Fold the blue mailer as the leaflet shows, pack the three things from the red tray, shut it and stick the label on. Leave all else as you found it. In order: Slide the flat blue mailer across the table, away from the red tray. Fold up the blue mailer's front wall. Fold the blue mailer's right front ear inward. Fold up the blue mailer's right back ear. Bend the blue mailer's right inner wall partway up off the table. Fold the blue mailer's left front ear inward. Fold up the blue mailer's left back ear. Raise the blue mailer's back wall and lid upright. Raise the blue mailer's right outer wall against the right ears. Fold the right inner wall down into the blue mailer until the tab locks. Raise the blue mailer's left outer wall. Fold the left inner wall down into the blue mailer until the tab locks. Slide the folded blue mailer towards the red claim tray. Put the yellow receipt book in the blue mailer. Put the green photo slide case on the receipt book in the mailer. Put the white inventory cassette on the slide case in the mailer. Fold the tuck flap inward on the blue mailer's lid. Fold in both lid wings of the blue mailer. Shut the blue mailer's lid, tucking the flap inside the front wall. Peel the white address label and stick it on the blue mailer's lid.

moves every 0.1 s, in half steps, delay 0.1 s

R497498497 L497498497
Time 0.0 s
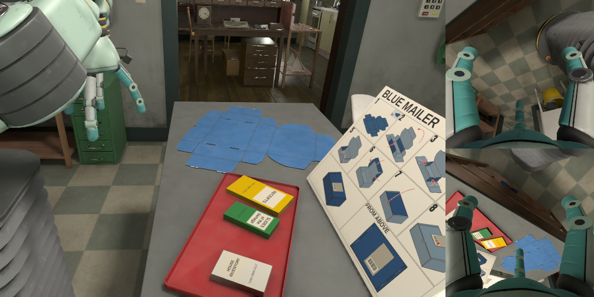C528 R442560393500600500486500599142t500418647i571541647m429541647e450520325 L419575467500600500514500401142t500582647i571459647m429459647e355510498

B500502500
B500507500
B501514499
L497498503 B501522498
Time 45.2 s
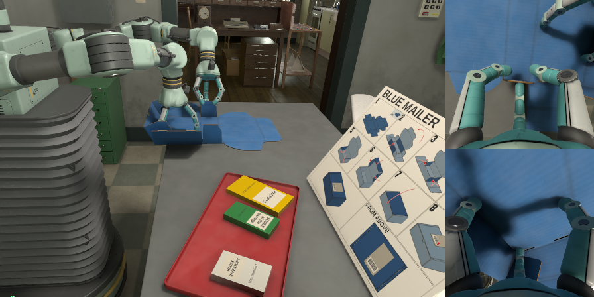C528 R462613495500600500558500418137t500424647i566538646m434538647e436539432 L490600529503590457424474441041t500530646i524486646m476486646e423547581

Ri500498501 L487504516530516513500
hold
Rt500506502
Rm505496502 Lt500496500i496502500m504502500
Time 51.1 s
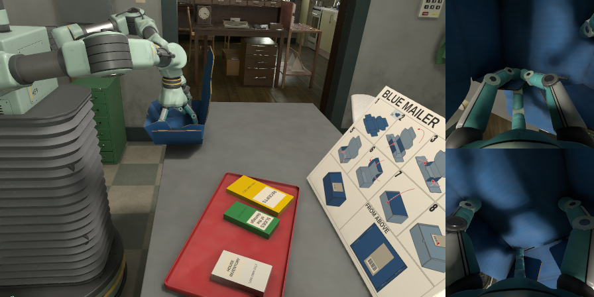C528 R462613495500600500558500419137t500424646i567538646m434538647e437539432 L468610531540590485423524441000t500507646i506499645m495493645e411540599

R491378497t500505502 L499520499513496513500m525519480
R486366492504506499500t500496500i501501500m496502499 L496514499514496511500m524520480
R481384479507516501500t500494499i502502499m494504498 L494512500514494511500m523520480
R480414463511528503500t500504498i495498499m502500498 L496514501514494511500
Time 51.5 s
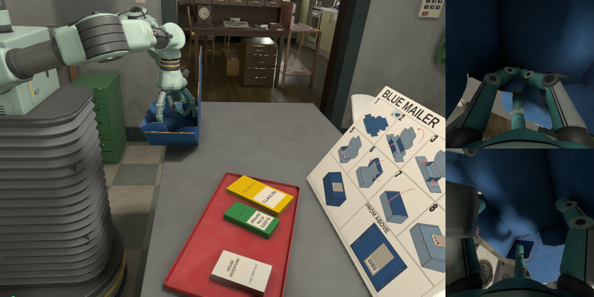C528 R461596494500600501557500418128t500428648i564537648m439534649e434530430 L469611531537593491424525440000t500507646i507500645m497492645e413539595

R480444446517540503500t500511498i492495499m506497498 L497516500516494513500m523521479
R478464434521548504500t500512499i491495499m508496499 L499516501513496510500
R477474427523554505500t500509499i491495499m509495499
R477478424524556507500t500505500i490494500m510494500 L497514503506498506500
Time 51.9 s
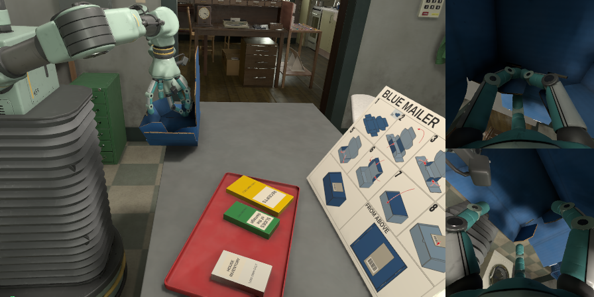C528 R458587486500599510537509408112t500437647i556532647m445532647e430525418 L469612531533594498424526440000t500507646i507500645m497492645e415536591

R477478427523556505500t500504500i489494500m510494500
R477480427523556505500t500505500i489494500m511494500
R475480428523556505500t500507500i489494500m510494500
R477482424525554505500t500508500i489494500m510494500
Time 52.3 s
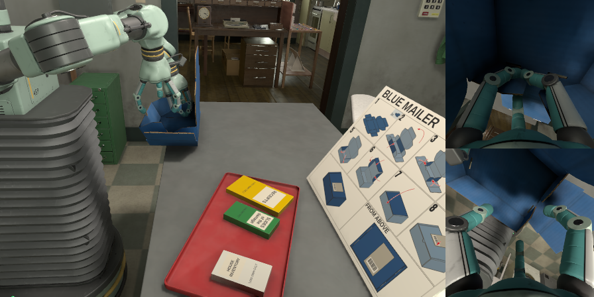C528 R454583475502597523507523403088t500444646i544525646m457525647e425528400 L469612531533594499424526440000t500507646i507500645m497492645e416536590

R480484418530550507500t500508500i490494500m510494500
R484490408534546508500t500508500i491495500m505497500
R489496400540542511500t500512500i496497500m505498500
R492504391543538511500t500512500i497498500m504498500
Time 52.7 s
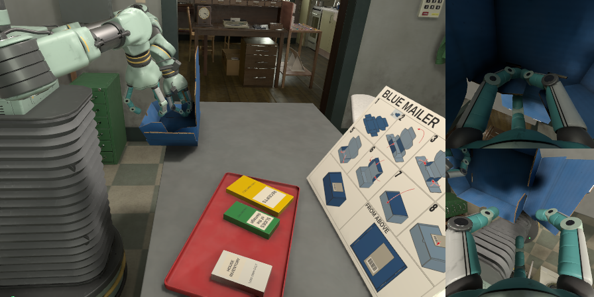C528 R451581462507592538479538410066t500454646i532519647m466519647e415535381 L469612531533594499424526440000t500507646i507500645m497492645e416536590

R494506387547534512500t500502500i496498499m504498499
R496512387548532511500t500508498i486492496m515491496
R498516391550530510500t500503499i497499499m503498499
R504534408548522505500t500511498i492495497m509495497
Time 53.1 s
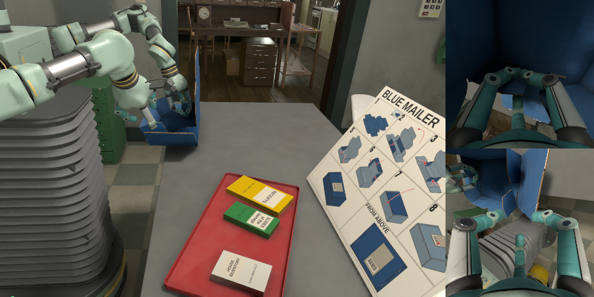C528 R450582444511580559460558429046t500464646i524514645m475514645e398547363 L469612531533594499424526440000t500507646i507500645m497492645e416536590

R511560435548510497500t500500501i507504502m493504502
R520590466547496487500
R528616491545488477500
R528608503537486477500
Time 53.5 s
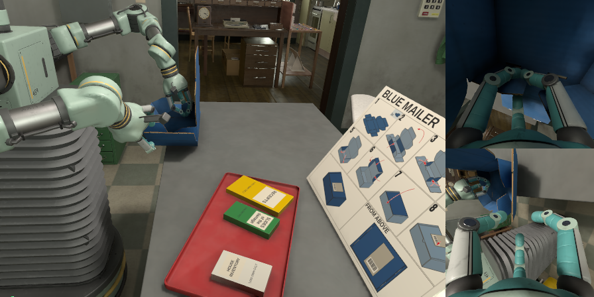C528 R452592434515561578458575449050t500466646i528516646m472516646e383558354 L469612530533594499425526440000t500507646i507500645m497492645e416536590

R520572506523492483500e511530506
Re511510506
hold
hold
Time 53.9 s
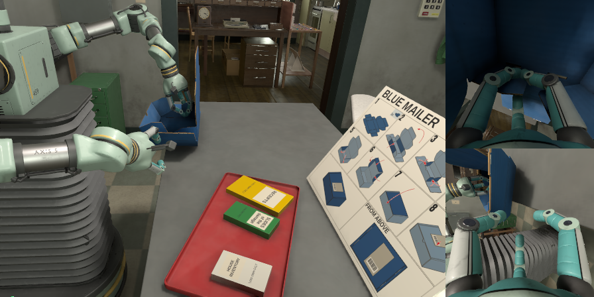C528 R456603435516549586467585458053t500465646i530517646m470517647e383564354 L469612531533594499424526440000t500507646i507500645m497492645e416536590

hold
R499498501
hold
R484502504503504500500t500499500i501500500m499501500
R462510510507510499500
R452514520510514499500t500496500i503502500m497502500
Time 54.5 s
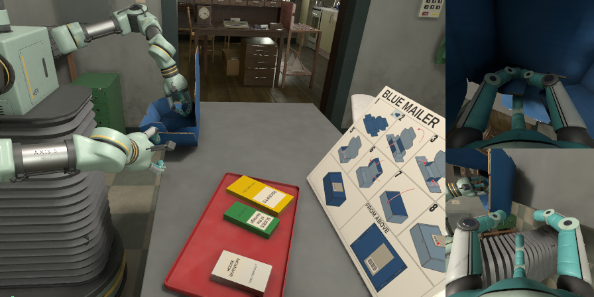C528 R455604435517548586467585459054t500465646i530517646m470518647e383564354 L469612531533594499424526440000t500507646i507500645m497492645e416536590

R461512534511510497500
R479502541510506496500t500495500i505503500m495502500
R492496540510500496500m496502500
R496490535507500496500t500495500i505503500m495503500
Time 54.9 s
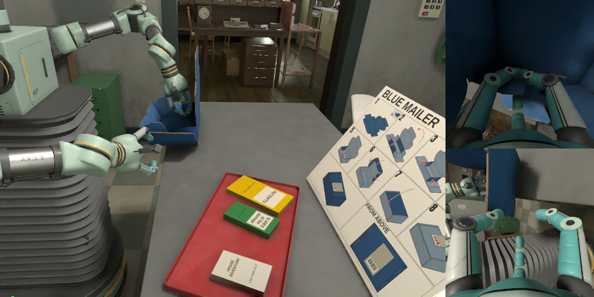C528 R450605440523543587467588466063t500460646i534520646m466520647e378565352 L469612531533594499425526440000t500507646i507500645m497492645e416536590

R496490530507498496500
R496488530507498496500t500494500i505503500m495503500
R496488530507498496500
R496488530508500494500t500494500i505503500m495503500
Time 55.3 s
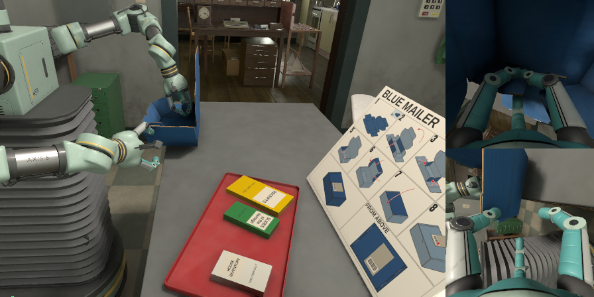C528 R449604445523539589469590469074t500455646i539522646m461523647e379566353 L469612531533594499425526440000t500507646i507500645m497492645e416536590

R496488533510500493500
R497492534511498491500t500493500i505503500m495503500 L499516501
R497492540513498490500t500494500 L499522496503504506500
R499492541515498487500t500492500i505503500m495503500 L500528492503508506500
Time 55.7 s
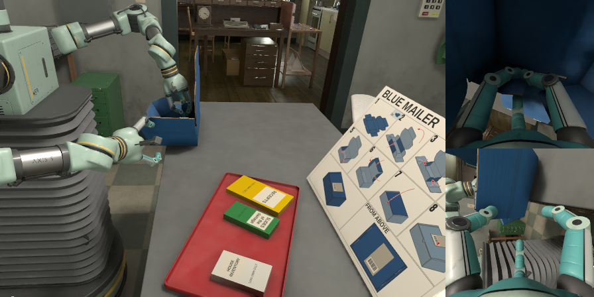C528 R449602450524533591473593474085t500449646i544525646m456525647e380567353 L469612530533594499424526440000t500507646i507500645m497492645e416536590

R500494545518498487500t500493500 L501534487503512506500
R503496551520496483500t500492500i505503500m495502500 L501536490501510504500m524520479
R505498561520494480500t500494500i503502500m497502500
R509500568521492479500t500494500i503502500m497502500 L499534499501504507500
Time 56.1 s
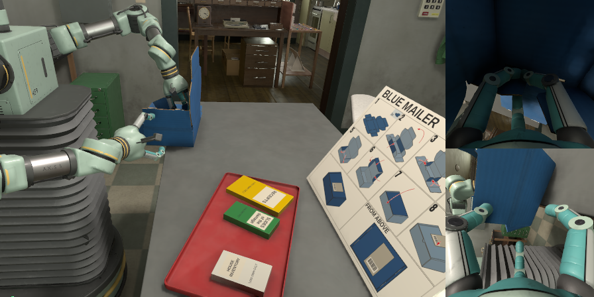C528 R449601457524522595481597483098t500441646i549528646m452528647e383572355 L469612528534594498422527444000t500507645i507500645m497491644e417537588

R509502573522490477500
R510504572525488480500t500501500i499499500m501500500
R508504564525484486500t500504500m501499500 Lt500480487
R507502547521486496500t500505500
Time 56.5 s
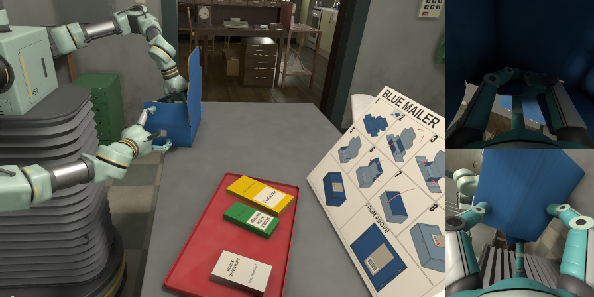C528 R450601468520506598493600495103t500438646i550529646m449529646e389583361 L470612528534594497421527445000t500506645i507499645m498491644e417537588

R509502531516494504500t500514500i487492500m515493500
R509500520510500510500t500514500i486491500m517492500e514514514 Lm524522479
R507498516506502514500t500506500i492496501m510496500
R509496511506502514500t500498500i496499501m506499500
